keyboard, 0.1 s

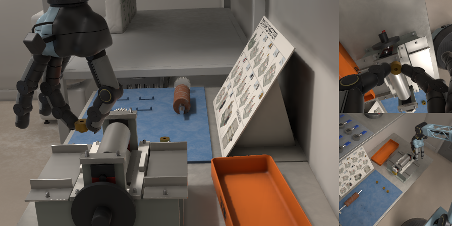R -148 266 715, 1 100 0, -91 1 42, 17, tips 0 -20 175, 30 95 176, 0 20 177, -30 96 176. Camera 503, -1 35 94, 100 4 0

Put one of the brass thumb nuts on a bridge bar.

> f3 x15
